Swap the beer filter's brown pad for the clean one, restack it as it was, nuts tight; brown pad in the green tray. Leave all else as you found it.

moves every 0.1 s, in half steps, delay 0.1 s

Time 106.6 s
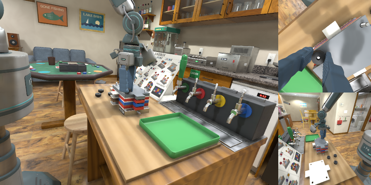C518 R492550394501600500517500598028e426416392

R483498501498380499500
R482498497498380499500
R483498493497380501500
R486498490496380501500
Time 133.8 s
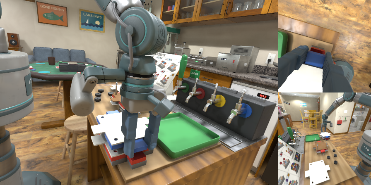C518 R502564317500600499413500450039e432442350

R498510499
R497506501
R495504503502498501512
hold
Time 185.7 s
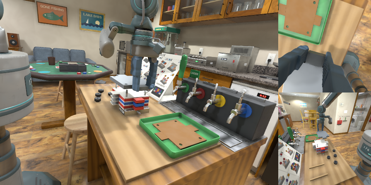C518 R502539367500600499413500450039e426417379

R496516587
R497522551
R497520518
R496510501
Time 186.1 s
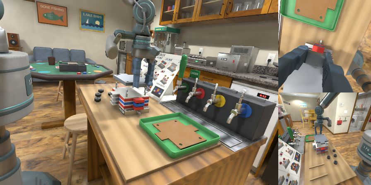C518 R502543386500600499413500450039e427417389

hold
hold
hold
R498502499502500501500
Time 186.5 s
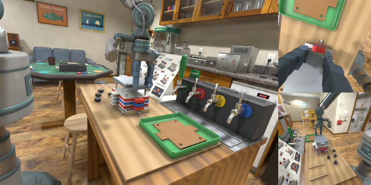C518 R501544386500600499413500450039e428418388

R498510499
R498512499
R496510501
R496510501
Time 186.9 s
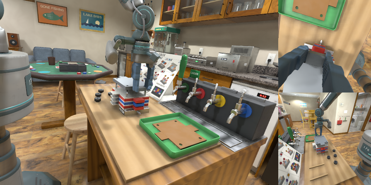C518 R502547385500600500413500450039e429420388

R496510501
hold
hold
R497494501
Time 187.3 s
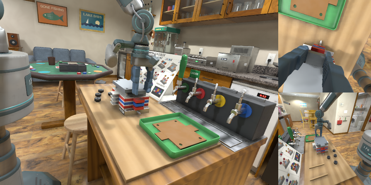C518 R501549385500600500413500450039e430421388

hold
R497496501
R497500501
R497506501
R497510501
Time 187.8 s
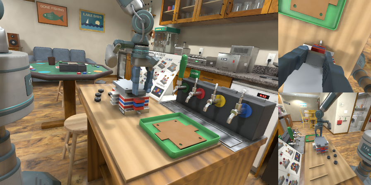C518 R501550385500600500413500450039e430422388

R496512501
R496508501
hold
hold
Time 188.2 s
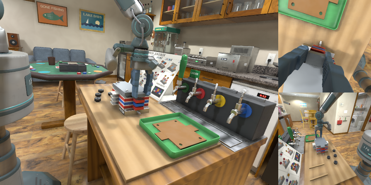C518 R501553385500600500413500450039e431423388

hold
R497500501
R497506501
R497506501
R497504501500500500512
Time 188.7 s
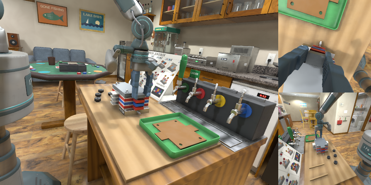C518 R501554386500600500413500450039e432424388

hold
hold
hold
hold
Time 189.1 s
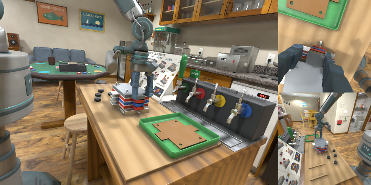C518 R501555386500600500413500450051e432424388

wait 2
R494494498
R490488497501500498490
R492472498
R495456503
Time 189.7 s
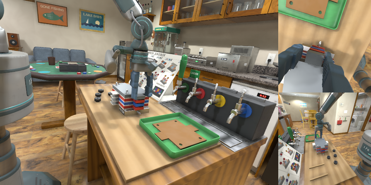C518 R501553385500600500413500450049e431422388

R483440514
R463430524
R429450539
R400480551499498502500
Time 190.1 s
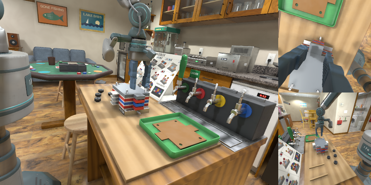C518 R496541389501600500413501450041e422411391

R388498557
R388498557
R387498555
R387502555
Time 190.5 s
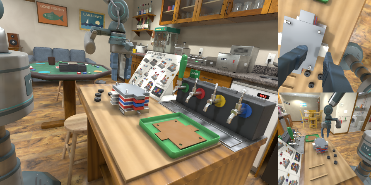C518 R472540401501600499414500449041e410401397

R394518553
R408542547502498501500
R443578528
R478602510
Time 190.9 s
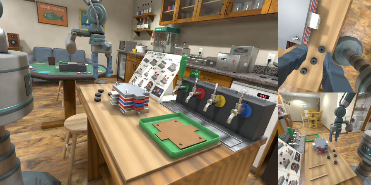C518 R452547411501600500414501449041e409400403

R497592501
R498564499
R496528499
R496506501
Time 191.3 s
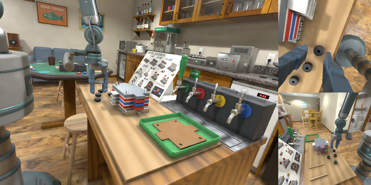C518 R451564411500600500414500449041e419409405

hold
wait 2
R498498499
hold
R500500500
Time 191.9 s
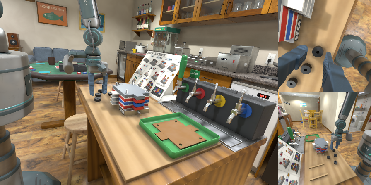C518 R451565411500600500414500449041e420410405

hold
R498498499
hold
hold
R498512499500498500500
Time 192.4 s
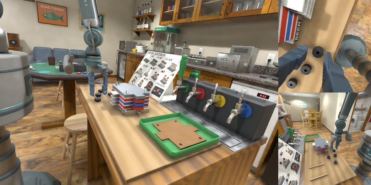C518 R451565411500600500414500449041e420411405

R498526499500496500500
R497532501
R497530501
R501520503
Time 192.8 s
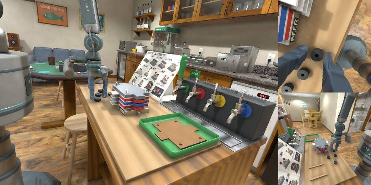C518 R451571411500600500415500447041e424414406

R505510504
hold
hold
R496496501500500500460
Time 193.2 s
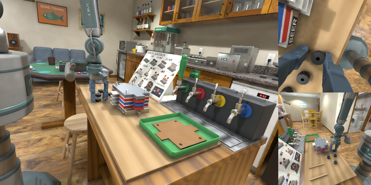C518 R452573412500600500415500447041e426417406

hold
R497498501
hold
hold
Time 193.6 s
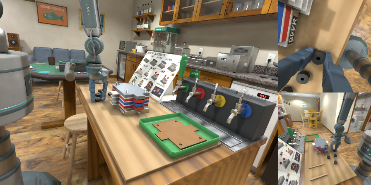C518 R452573412500600500415500447028e426417406

hold
R498486499
R498468499500498500500
R498432499500486500500
R501398498500472500500
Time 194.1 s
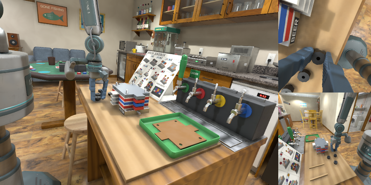C518 R452569412500600500416500446028e421412405

R504380495500466500500
R509384490500464500500
R538410472498462499500
R569442452497460501500
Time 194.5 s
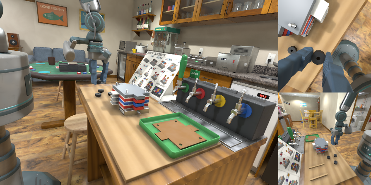C518 R453548410500600501430501429028e408399402

R592472439499462502500
R600490435500464500500
R600498433499464497500
R595498435499466497500
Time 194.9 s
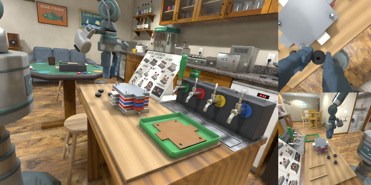C518 R471540399499600501453500412028e412402395

R577498448499474497500
R553498464499482497500
R524496482
R506496495499498497500
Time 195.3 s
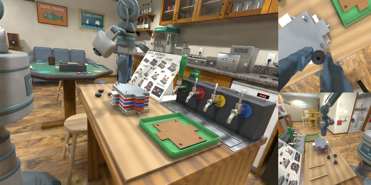C518 R488540387499600501472500404028e420409389

hold
hold
hold
hold
R503508499
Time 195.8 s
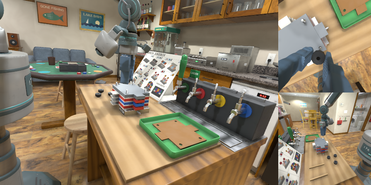C518 R489540387500600500473500404028e420409389

R509520499
R506526500
R500524500
R496518501
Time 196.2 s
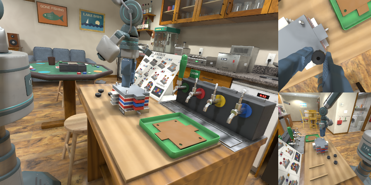C518 R491545387500600500473500404028e424413389

R497512501
R498512499
R498514499
R497514501
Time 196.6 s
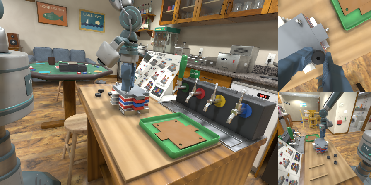C518 R491549386500600500473500404028e425415389

R497510501501508498500
R493504502501550498500
R487504507500594500500
R486504510500616500500
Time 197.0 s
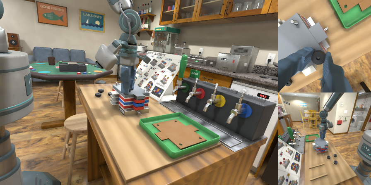C518 R490550387500600500450500413028e425415389

R488504513502620501500
R490504514503622499500
R493504515503622499500
R495504515503622499500
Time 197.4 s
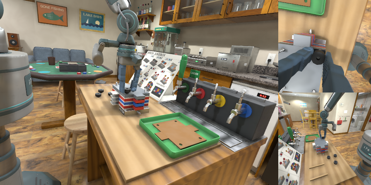C518 R488550389500600499401500484028e425414391

R500504515503620499500
R504504514503620499500
R507504513503622499500
R509504511503622499500
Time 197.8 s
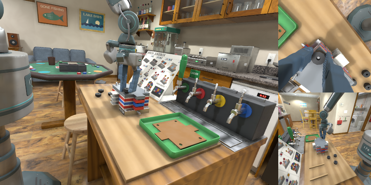C518 R489550392499600499419500558028e425415392

R510504507501622498500
R511504504501620498500
R512504502501620498500
R513504498501622498500
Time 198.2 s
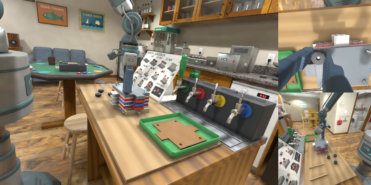C518 R492550394499600500506500600028e427417392

R512504495501622498500
R509504490501622498500
R508504488499620497500
R504504487499620497500
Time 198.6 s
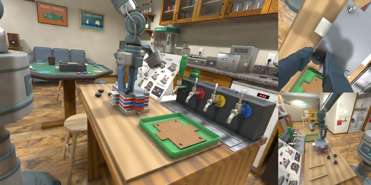C518 R494550392499600500582500557028e428418391

R502502486499622497500
R498502485499622497500
R495502484498622499500
R492502485500620500500
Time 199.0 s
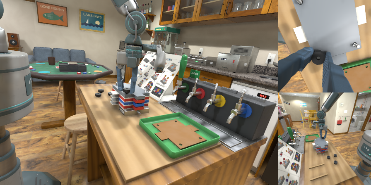C518 R495550390500600501598500483028e428418390

R489500488500620500500
R486500490500622500500
R486500491500614500500
R489500495500572500500
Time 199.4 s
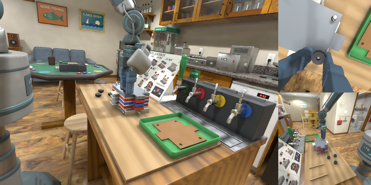C518 R493550387500600500548500412028e427417389

hold
hold
hold
R498500499500500500513
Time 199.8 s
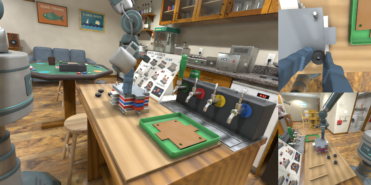C518 R492550387500600500519500402028e427416388

hold
hold
hold
R498494499500488500500
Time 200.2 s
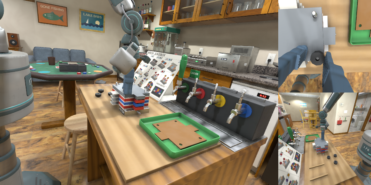C518 R493551386500600500519500402042e427417388

R503494497500466500500
R507494498500434500500
R511496505498404499500
R511498512498386499500
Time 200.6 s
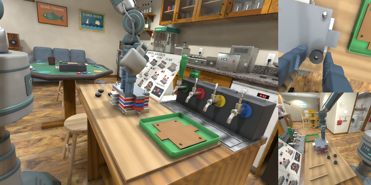C518 R494550386500600500560500420042e427418388

R510498516500380500500
R507496517501380498500
R500496519501380498500
R495496522500380500500
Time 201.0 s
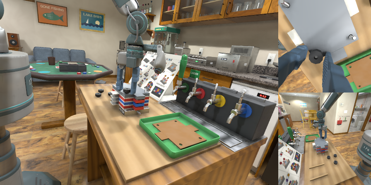C518 R496550389500600500599500486042e428419390

R492496520500380500500
R488498517501380498500
R485498514501380498500
R484496512500380500500
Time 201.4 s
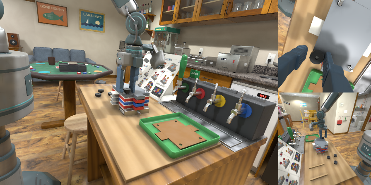C518 R495550393500600500565500576042e427417392

R481496509500380500500
R477498506500380500500
R479498500500380500500
R480498496500380500500
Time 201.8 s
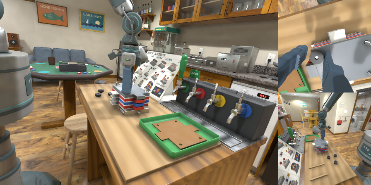C518 R491550395500600500481500598042e426415393

R480496492500380500500
R481496488498380499500
R486498485498380499500
R490498484500380500500
